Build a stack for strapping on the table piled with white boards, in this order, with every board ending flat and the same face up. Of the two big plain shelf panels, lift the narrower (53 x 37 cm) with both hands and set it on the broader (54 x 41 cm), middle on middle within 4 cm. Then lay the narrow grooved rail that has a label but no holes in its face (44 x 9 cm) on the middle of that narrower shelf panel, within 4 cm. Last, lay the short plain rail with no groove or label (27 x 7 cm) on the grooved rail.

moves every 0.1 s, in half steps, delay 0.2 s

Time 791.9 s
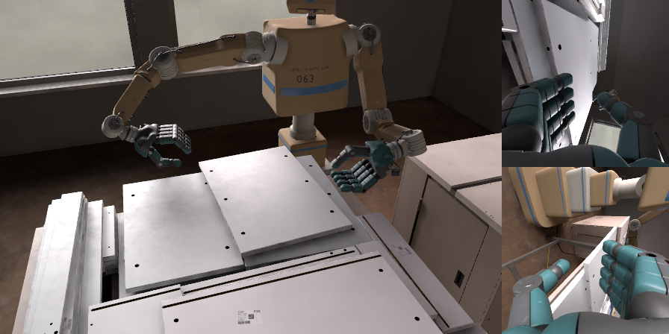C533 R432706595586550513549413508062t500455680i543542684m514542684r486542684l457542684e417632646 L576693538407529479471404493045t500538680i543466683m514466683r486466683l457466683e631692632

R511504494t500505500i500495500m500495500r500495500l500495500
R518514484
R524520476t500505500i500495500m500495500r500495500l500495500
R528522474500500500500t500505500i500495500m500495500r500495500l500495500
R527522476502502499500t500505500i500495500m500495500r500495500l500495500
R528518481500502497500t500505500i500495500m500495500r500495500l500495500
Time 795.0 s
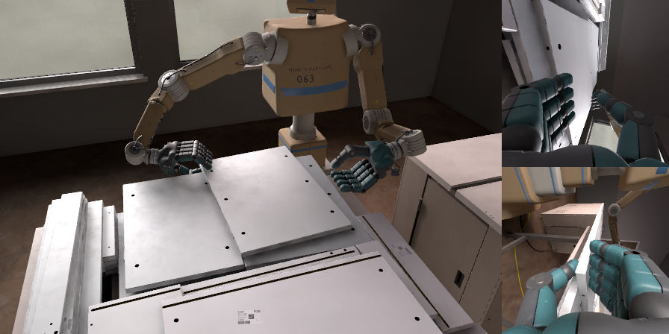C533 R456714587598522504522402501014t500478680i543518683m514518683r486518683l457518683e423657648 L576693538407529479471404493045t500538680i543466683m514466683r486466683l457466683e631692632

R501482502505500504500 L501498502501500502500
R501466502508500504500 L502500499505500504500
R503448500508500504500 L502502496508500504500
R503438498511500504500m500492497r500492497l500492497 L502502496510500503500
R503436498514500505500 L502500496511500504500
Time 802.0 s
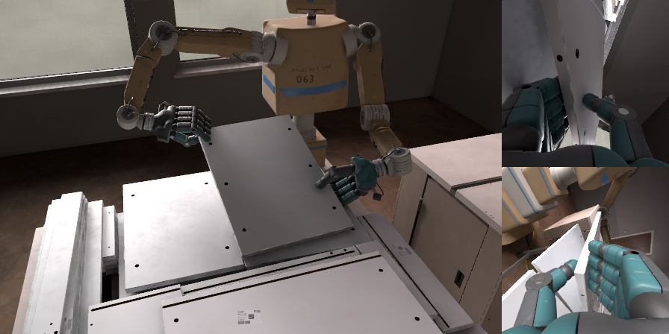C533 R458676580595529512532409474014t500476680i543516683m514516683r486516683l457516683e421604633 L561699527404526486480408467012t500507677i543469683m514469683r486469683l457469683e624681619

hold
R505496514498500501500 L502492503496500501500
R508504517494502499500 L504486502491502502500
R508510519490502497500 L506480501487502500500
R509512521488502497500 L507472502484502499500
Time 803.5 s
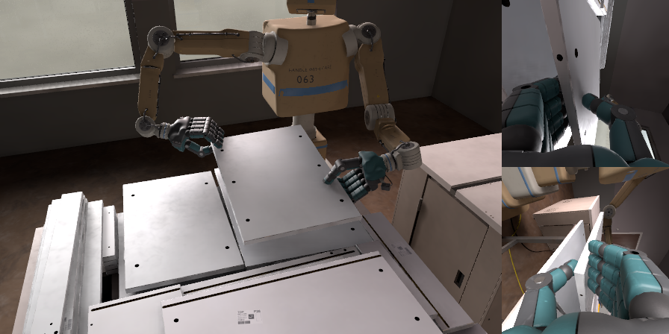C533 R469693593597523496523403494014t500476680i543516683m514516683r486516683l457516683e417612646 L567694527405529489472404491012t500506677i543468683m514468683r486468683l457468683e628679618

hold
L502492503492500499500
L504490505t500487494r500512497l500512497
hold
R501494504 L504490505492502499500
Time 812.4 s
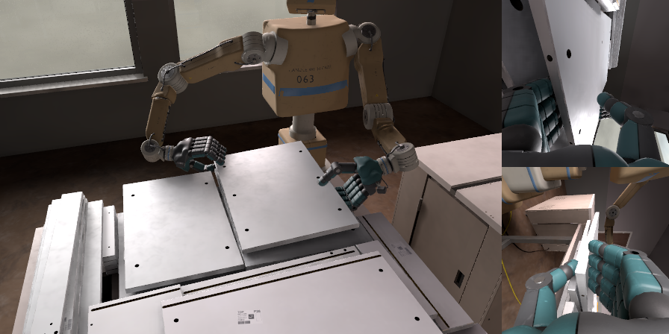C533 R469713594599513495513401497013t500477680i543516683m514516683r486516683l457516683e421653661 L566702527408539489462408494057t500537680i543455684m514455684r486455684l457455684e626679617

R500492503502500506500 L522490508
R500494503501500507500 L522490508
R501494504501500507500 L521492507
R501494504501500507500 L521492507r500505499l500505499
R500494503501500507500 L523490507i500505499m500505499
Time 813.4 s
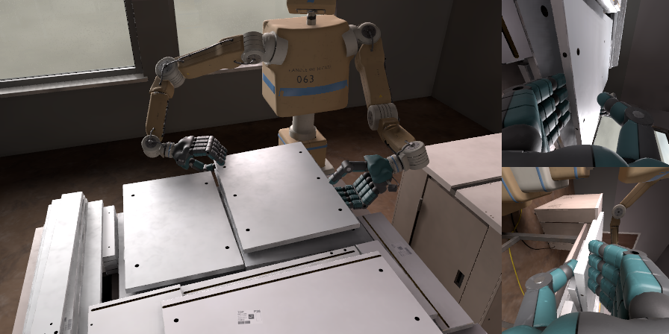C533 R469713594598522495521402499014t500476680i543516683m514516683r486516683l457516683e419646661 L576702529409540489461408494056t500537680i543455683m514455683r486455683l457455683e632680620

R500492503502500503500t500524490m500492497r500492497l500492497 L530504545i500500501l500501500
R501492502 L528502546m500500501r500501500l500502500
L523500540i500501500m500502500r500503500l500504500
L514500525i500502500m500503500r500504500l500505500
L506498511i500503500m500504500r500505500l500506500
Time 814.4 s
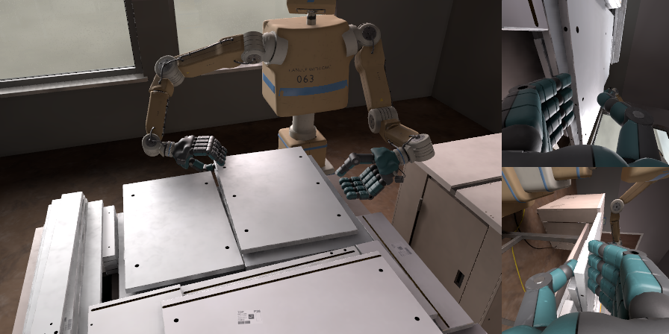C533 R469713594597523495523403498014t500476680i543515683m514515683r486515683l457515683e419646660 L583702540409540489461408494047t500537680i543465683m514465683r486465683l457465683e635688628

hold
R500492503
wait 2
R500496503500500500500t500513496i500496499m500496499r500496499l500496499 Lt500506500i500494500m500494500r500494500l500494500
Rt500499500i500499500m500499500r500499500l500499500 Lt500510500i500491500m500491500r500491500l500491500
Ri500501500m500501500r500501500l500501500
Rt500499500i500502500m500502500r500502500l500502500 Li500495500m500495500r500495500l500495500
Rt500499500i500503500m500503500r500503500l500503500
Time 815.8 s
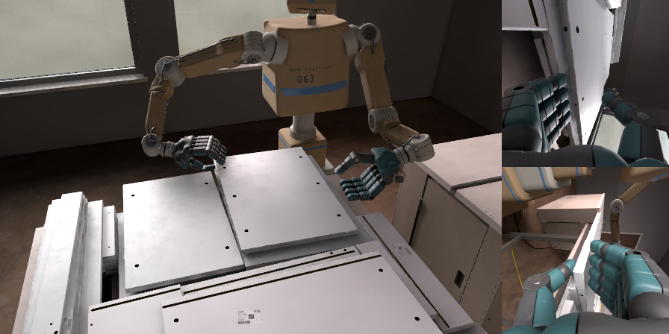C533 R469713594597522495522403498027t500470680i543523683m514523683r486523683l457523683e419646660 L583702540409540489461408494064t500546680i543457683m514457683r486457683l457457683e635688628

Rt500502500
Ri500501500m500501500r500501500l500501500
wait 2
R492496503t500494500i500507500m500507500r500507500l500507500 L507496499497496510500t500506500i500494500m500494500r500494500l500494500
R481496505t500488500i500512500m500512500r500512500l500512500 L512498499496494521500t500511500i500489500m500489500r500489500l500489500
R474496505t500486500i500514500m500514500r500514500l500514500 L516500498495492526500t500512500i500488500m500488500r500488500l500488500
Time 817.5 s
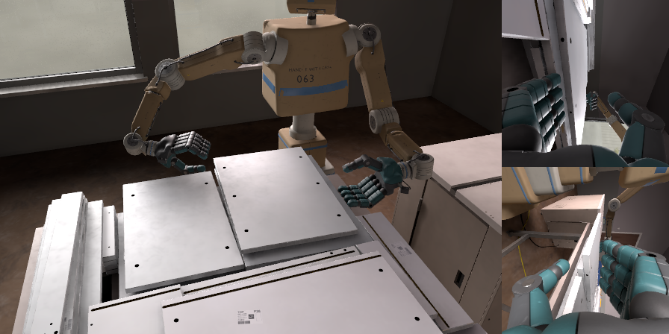C533 R450712595597523495523403498062t500455680i543542683m514542683r486542683l457542683e420648656 L585703537403510479490401498089t500559680i543444683m514444683r486444683l457444683e637691633

L464496495
L461496495
R500498500 L459496496i500499501
L462494497
R500498503 Li500498501
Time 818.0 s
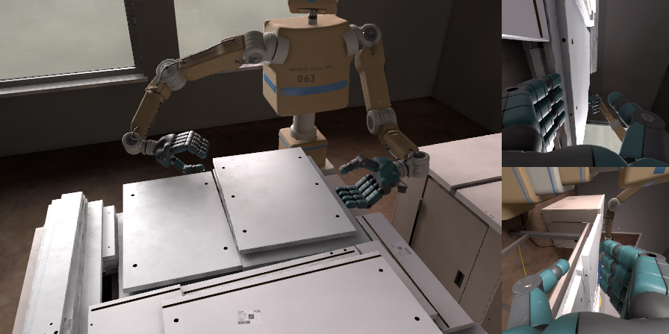C533 R451712595597523495523403498062t500455680i543542683m514542683r486542683l457542683e420649656 L582704536404514476486401497088t500559680i543445683m514445683r486445683l457445683e634692633

L474494502
R501496502 L479496506m500498501r500499501l500499501
hold
L484496505r500499501
R501496504 Li500499501
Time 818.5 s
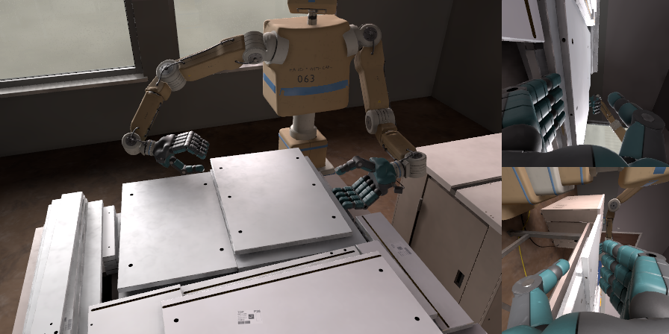C533 R450712595597523495522403498062t500455680i543542683m514542683r486542683l457542683e420649656 L579704535404514477486401498089t500559680i543444683m514444683r486444683l457444683e633692632

R501496504
hold
hold
hold
Lr500501500
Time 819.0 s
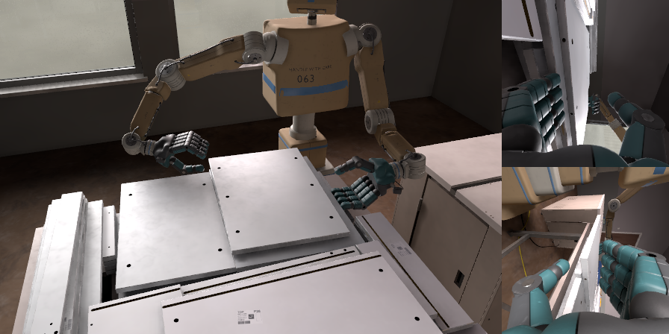C533 R450712595597523495523403498062t500455680i543542683m514542683r486542683l457542683e420648656 L579704535403513477487401498090t500559680i543443684m514443684r486443684l457443684e633691632

Lm500501500
Lm500501500
hold
L494494505i500500501
Li500501500
Li500501500
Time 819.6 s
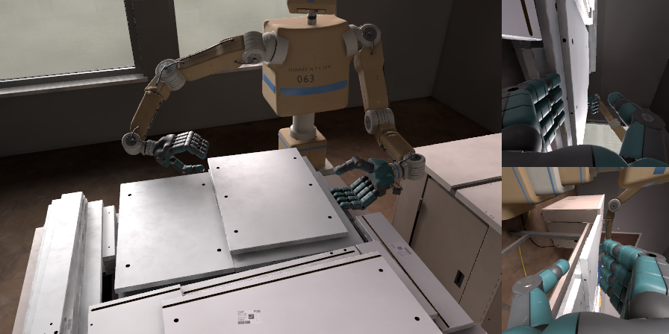C533 R450712595597523495523403498062t500455680i543542683m514542683r486542683l457542683e420648656 L578704535403512478488401498090t500559680i543443684m514443684r486443684l457443684e633691632

hold
hold
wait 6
Li500501499
hold
hold
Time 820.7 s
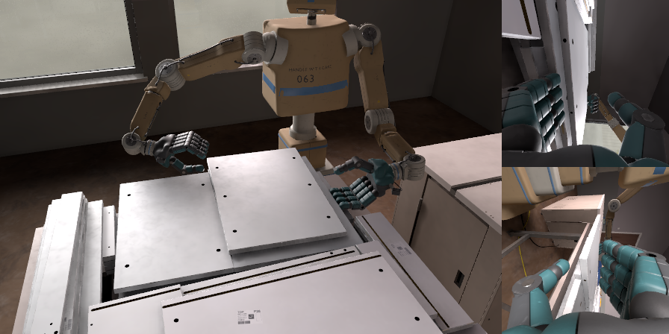C533 R450712595597523495523403498062t500455680i543542683m514542683r486542683l457542683e420648656 L578704535403511478489401498090t500559680i543443684m514443684r486443684l457443684e633691631

hold
hold
Li500501499
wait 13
Li500502499
hold
hold
hold
hold
hold
hold
hold
hold
Li500502498
hold
hold
hold
hold
hold
hold
hold
Li500501499
hold
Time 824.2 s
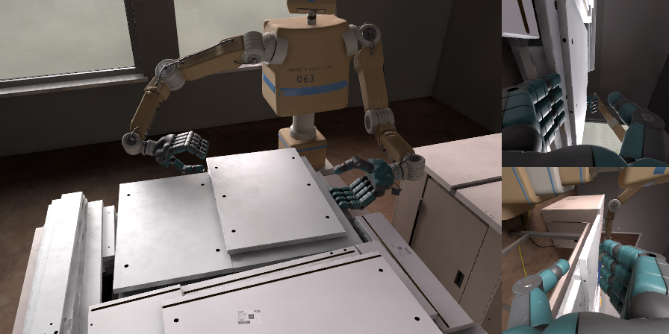C533 R450712595597523495523403498062t500455680i543542683m514542683r486542683l457542683e420648656 L578703535403510479490401498089t500559680i543444683m514444683r486444683l457444683e633691631

hold
hold
hold
hold
hold
hold
hold
hold
hold
hold
hold
hold
hold
hold
hold
hold
hold
Li500500499
hold
hold
hold
hold
hold
hold
hold
hold
hold
hold
hold
hold
hold
hold
hold
hold
hold
hold
hold
hold
hold
hold
hold
hold
Li500499499
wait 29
Li500498499
hold
hold
hold
hold
hold
Li500499499
hold
hold
Li500499500
hold
hold
hold
hold
hold
hold
hold
Li500500499
hold
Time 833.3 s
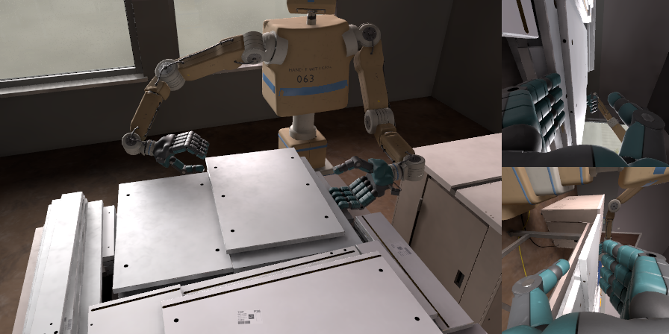C533 R450712595597523495523403498062t500455680i543542683m514542683r486542683l457542683e420648656 L577703535403510479490401498089t500559680i543444684m514444684r486444684l457444684e633691631

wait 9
Li500500499
Li500500499
Li500500499
Li500500499
Li500500499
Li500500499
Li500500499
Li500500499
Li500500499
Li500500499
Li500500499
Li500500499
Li500500499
Li500500499
Li500500499
Li500500499
Li500500499
Li500500499
Li500500499
Li500500499
Li500500499
Li500500499
Li500500499
Li500500499
Li500500499
Li500500499
Li500500499
Li500500499
Li500500499
Li500500499
Li500500499
Li500500499
Li500500499
Li500500499
Li500500499
Li500500499
Li500500499
Li500500499
Li500500499
Li500500499
Li500500499
Li500500499
Li500500499
Li500500499
Li500500499
Li500500499
Li500500499
Li500500499
Li500500499
Li500500499
R503496508 L505494504i500500499
R512500529 L516490508i500500499
R520504555500498503500 L531486511i500500499
R526506576500494503500 L545480516i500500499
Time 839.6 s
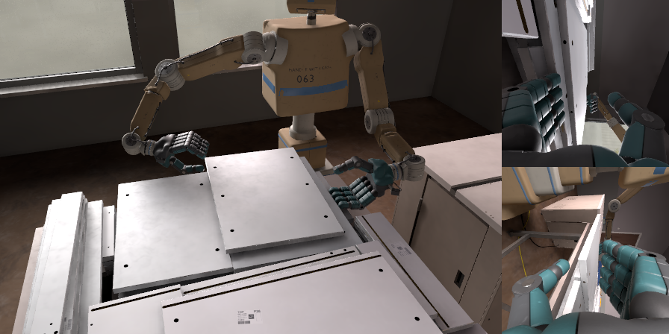C533 R451712596597523495522403498062t500455680i543542683m514542683r486542683l457542683e419647658 L578703535403510479490401498089t500559680i543444684m514444684r486444684l457444684e633691631

R529508584500494503500 L552470521i500500499
R531510585500494503500 L556458527i500500499
R534510580500494503500 L560450532500500500500i500500499
R545512554500496503500 L569454537499500493500i500500499
R555514528 L578464546501500484500i500500499
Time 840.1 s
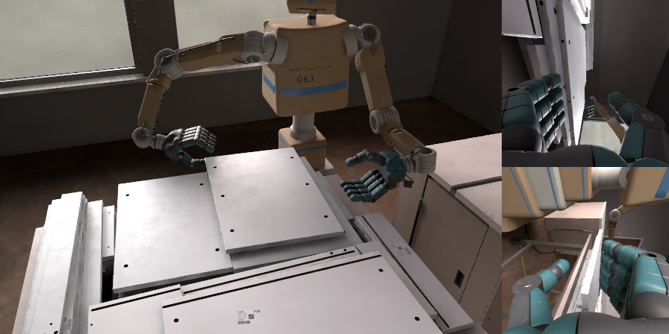C533 R458715616597525499525403500062t500455680i543542683m514542683r486542683l457542683e418638669 L591696541403511479489401498089t500559680i543444684m514444684r486444684l457444684e643693636

R561516511 L586472552503498478500i500500499
R562518502 L588478558502498473500i500500499
R559518497 L589482563501498469500i500500499
R554514494 L587482564503496468500i500500499
R534508489 L584482566503496468500i500500499
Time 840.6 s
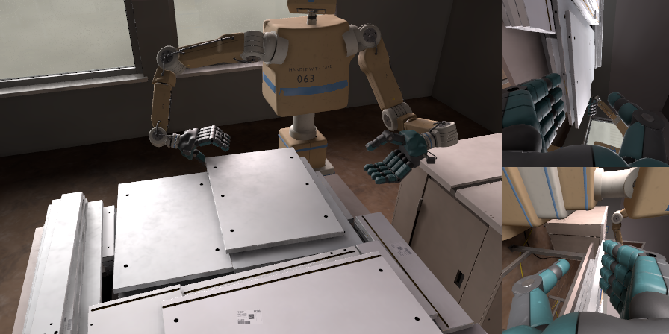C533 R473721621597525500525403500062t500455680i543542683m514542683r486542683l457542683e420642675 L612688554407530477470405496089t500559680i543444684m514444684r486444684l457444684e662692648

R517504482 L584482569503496465500i500500499
R510500477 L581480569503496465500i500500499
R510498474 L576482568503494465500i500500499
R512496473 L571482569502494463500i500500499
R515496468 L569484566503494462500i500500499
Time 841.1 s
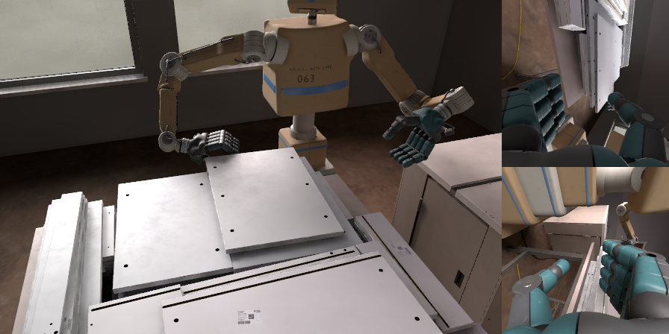C533 R480723617597526501526403500062t500455680i543542683m514542683r486542683l457542683e421648674 L634684572423559474441420491089t500559680i543444684m514444684r486444684l457444684e683682663

R516496465 L565484564505494464500i500500499
R515496468 L561484562506496465500i500500499
R510492474 L553486555504496469500i500500499
R505488486 L539488543503496475500i500500499
R498482501 L522492526i500500499
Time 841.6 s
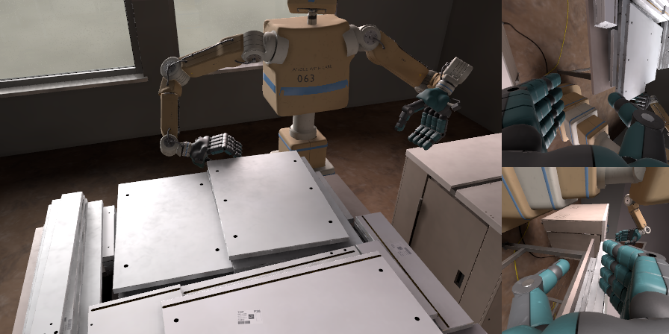C533 R483723609597526501526403500062t500455680i543542683m514542683r486542683l457542683e422651670 L651681589450582473418445484089t500559680i543444684m514444684r486444684l457444684e700664679

R493480511 L507496509502500496500i500500499
R495486509 Li500500499
R498494507 L501498502i500500499
Li500500499
Li500500499
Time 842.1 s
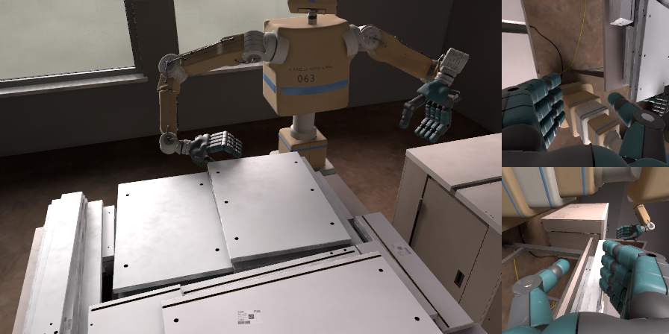C533 R483720609597526500526403500062t500455680i543542683m514542683r486542683l457542683e420647670 L655680593457587474414452482089t500559680i543444684m514444684r486444684l457444684e702660681

R501496502 Li500500499
Li500500499
Li500500499
R500498500 Li500500499
Li500500499
Li500500499
Li500500499
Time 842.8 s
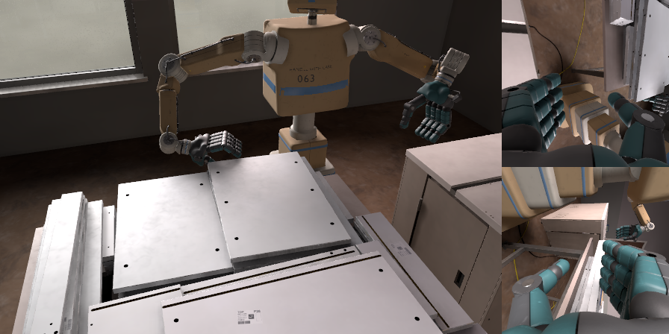C533 R482720609597526500526403500062t500455680i543542683m514542683r486542683l457542683e420647670 L655680593457586474414452482089t500559680i543444684m514444684r486444684l457444684e702660681

Li500500499
R501502504 Li500500499
R502510506 Li500500499
R503512500 Li500500499
R504508492498498501500 Li500500499
R506502485 Li500500499
R508498481 Li500500499
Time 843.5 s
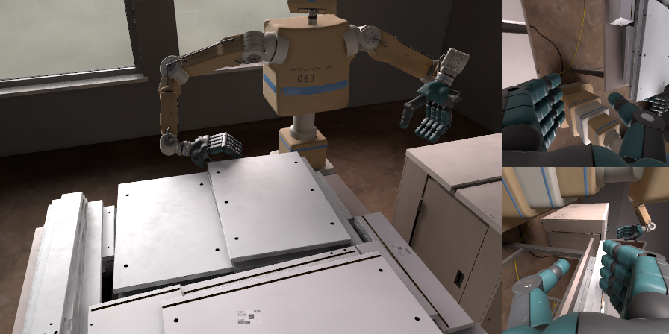C533 R483722609597526500526403500062t500455680i543542683m514542683r486542683l457542683e422651670 L655680593457586474414452482089t500559680i543444684m514444684r486444684l457444684e702660681

R510498480 Li500500499
R512496476 Li500500499
R506490485 Li500500499
R498480507 L501498502i500500499
R492474522 Li500500499
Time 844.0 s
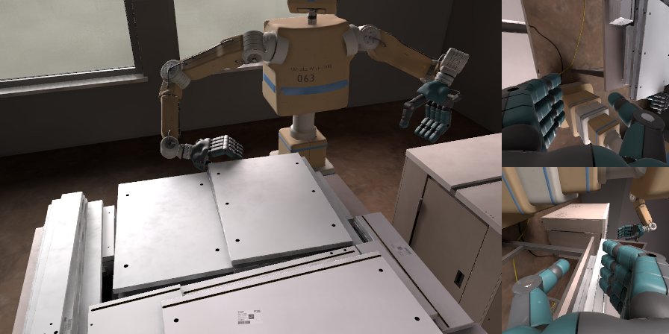C533 R484723605597526501526403501062t500455680i543542683m514542683r486542683l457542683e422653668 L655680593457587474414452482089t500559680i543444684m514444684r486444684l457444684e702661681

R490474526 Li500500499
R492482519 Li500500499
Li500500499
L501498502i500500499
Li500500499
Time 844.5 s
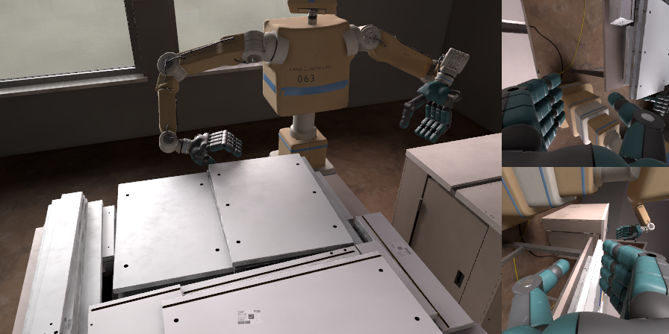C533 R482718609596527501527404501062t500455680i543542683m514542683r486542683l457542683e419644668 L655680593457586474414452482089t500559680i543444684m514444684r486444684l457444684e702660681

Ri500501500m500501500r500501500l500501500 Li500500499
R502482503505502494500t500493500i500506500m500506500r500506500l500506500 Li500500499
R506460505513502487500t500488500i500512500m500512500r500512500l500512500 Li500500499
R511440504519504482500t500484500i500515500m500515500r500515500l500515500 Li500500499
R516428501524506476500 Li500500499
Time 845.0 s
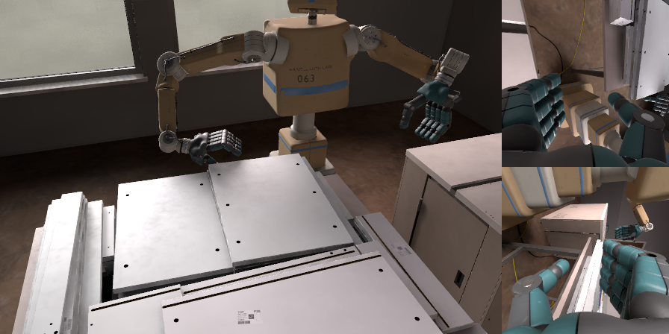C533 R483716609597523501523403498067t500452680i543545683m514545683r486545683l457545683e419643668 L655680593457586474414452482089t500559680i543444684m514444684r486444684l457444684e702660681

R518424497526508472500 Li500500499
R518424491526508472500i500503500m500503500r500503500l500503500 Li500500499
R520428480525510473500 Li500500499
R521434471525512473500 Li500500499
R522440463526514475500 Li500500499
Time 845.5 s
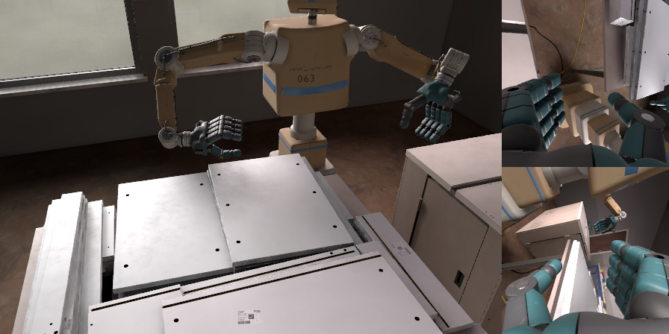C533 R487697607600502498502403474093t500439680i543558683m514558683r486558683l457558683e418637666 L655680593457586474414452482089t500559680i543444684m514444684r486444684l457444684e702660681

R524444453526516475500 Li500500499
R527450444524520476500 Li500500499
R530456434523522477500 Li500500499
R531462423522524480500 Li500500499
R532468414521526481500 Li500500499
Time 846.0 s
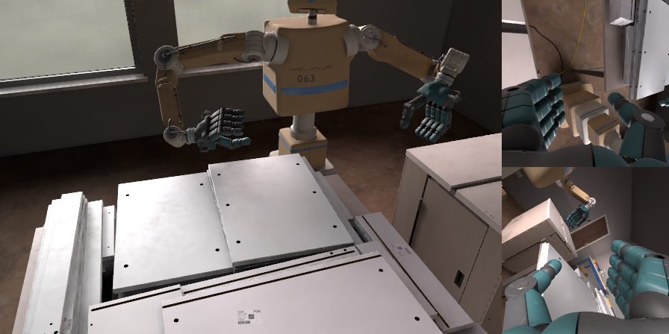C533 R493683594597483481476415454094t500438680i543559683m514559683r486559683l457559683e418639666 L655680593457587474414452482089t500559680i543444684m514444684r486444684l457444684e702660681

R531474410521528484500 Li500500499
R532480404520530487500 Li500500499
R531484403520530490500 Li500500499
R531486400519532492500 Li500500499
R530488401521532494500 Li500500499
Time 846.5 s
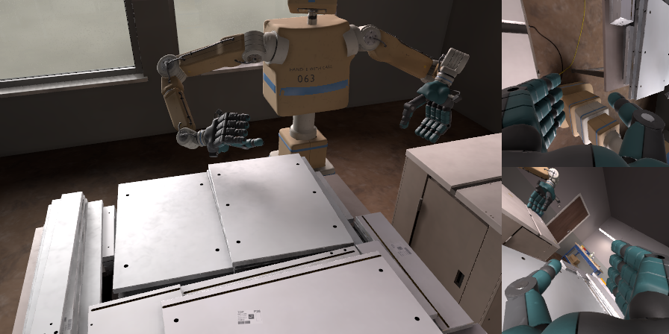C533 R501676569586475456452430447094t500438680i543559683m514559683r486559683l457559683e421651664 L655680593457587474414452482089t500559680i543444684m514444684r486444684l457444684e702660681

R530490401520530497500 Li500500499
R528492400522530498500 Li500500499
R527492398523530497500 Li500500499
R527492401524530499500 Li500500499
R527492398527528499500 Li500500499
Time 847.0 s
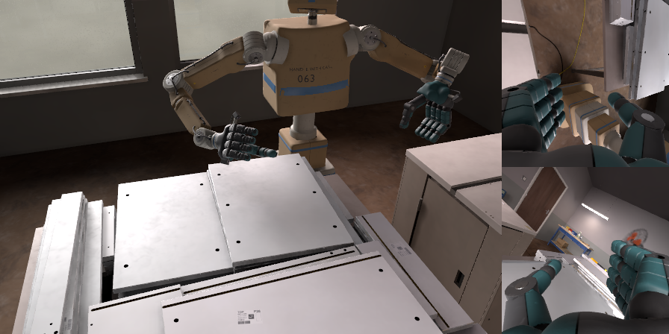C533 R509674541570482431435443449094t500438680i543559683m514559683r486559683l457559683e428666657 L655680593457587474414452482089t500559680i543444684m514444684r486444684l457444684e702660681

R528492400530526502500 Li500500499
R531492400532524503500 Li500500499
R536494406532520503500 Li500500499
R540494411535516503500 Li500500499
R540496418536514505500 Li500500499
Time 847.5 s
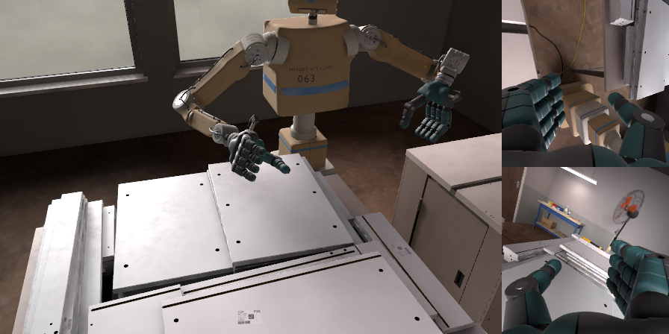C533 R517673513552503415423457452094t500438680i543559683m514559683r486559683l457559683e441682637 L655680593457587474414452482089t500559680i543444684m514444684r486444684l457444684e702660681

R544496426536512505500 Li500500499
R544500433538512506500 Li500500499
R547500440538510506500 Li500500499
R552500450538510506500 Li500500499
R555502457538510506500 Li500500499
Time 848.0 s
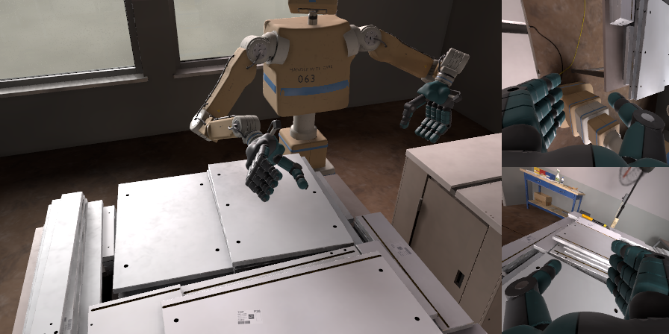C533 R529674492542533415419472449094t500438680i543559683m514559683r486559683l457559683e464686608 L655680593457587474414452482089t500559680i543444684m514444684r486444684l457444684e702660682

R559504465535512506500 Li500500499
R565506473535512506500 Li500500499
R569510482535514509500 Li500500499
R571514490536516510500 Li500500499
R574516501533516510500 Li500500499
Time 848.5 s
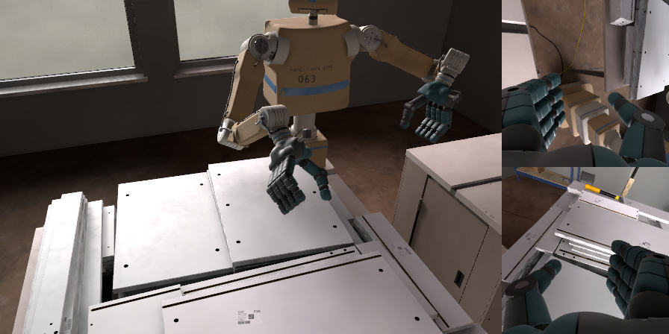C533 R545677481532562428415485450094t500438680i543559683m514559683r486559683l457559683e494681587 L655680593457587474414452482089t500559680i543444684m514444684r486444684l457444684e703659682

R576516510533516510500 Li500500499
R577518521533516510500 Li500500499
R578520528534514511500 Li500500499
R578524536533514513500 Li500500499
R577526544531514511500 Li500500499
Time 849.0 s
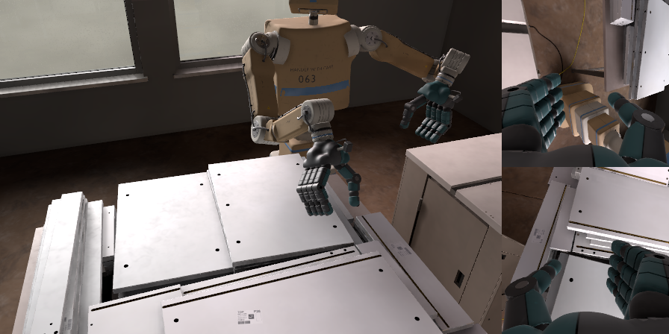C533 R566683483515584448409491459094t500438680i543559683m514559683r486559683l457559683e523669578 L656681593457586474414452482089t500559680i543444684m514444684r486444684l457444684e703659682

R575534551531514511500 Li500500499
R573542555530512509500 Li500500499
R568550558528512506500 Li500500499
R561556559525512503500 Li500500499
R551556556522510503500 Li500500499
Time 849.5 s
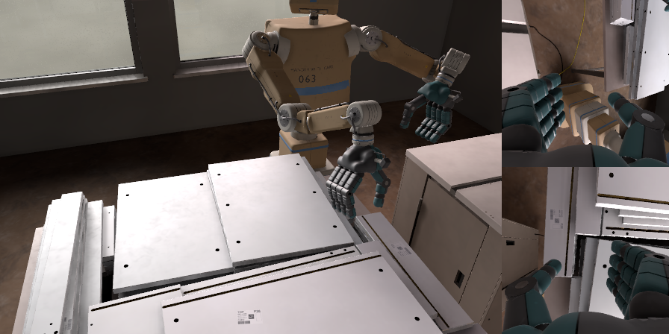C533 R587694496501597474406492468094t500438680i543559683m514559683r486559683l457559683e544656578 L656680593457586474414452482089t500559680i543444684m514444684r486444684l457444684e702659682

R541552547517508499500 Li500500499
R526534533510504497500 Li500500499
R508514517504502499500 Li500500499
Li500500499
Li500500499
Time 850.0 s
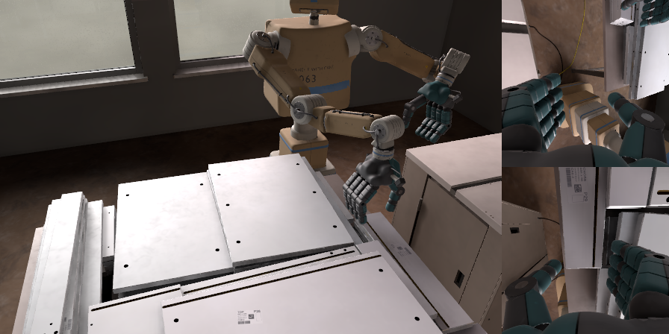C533 R599707508497600491403495474094t500438680i543559683m514559683r486559683l457559683e551653580 L656680593457586474414452482089t500559680i543444684m514444684r486444684l457444684e702659682

Li500500499
Li500500499
R494496505 Li500500499
R492496506 Li500500499
R492496506 Li500500499
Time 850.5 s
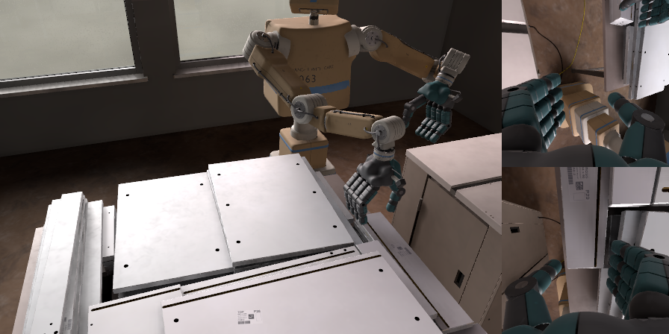C533 R599707508497600490403495475094t500438680i543559683m514559683r486559683l457559683e551653580 L656680593457586474414452482089t500559680i543444684m514444684r486444684l457444684e702659682

Li500500499
Li500500499
Li500500499
Li500500499
R495500504 Li500500499
R497504502 Li500500499
R497508502 Li500500499
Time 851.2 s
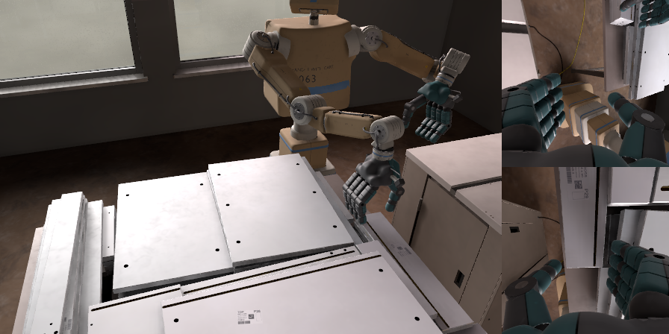C533 R598707508497599490403495475094t500438680i543559683m514559683r486559683l457559683e551653580 L656680593457586474414452482089t500559680i543444684m514444684r486444684l457444684e702659682

R497508502 Li500500499
R497508502 Li500500499
R495508504 Li500500499
R497506502 Li500500499
R497508502 Li500500499
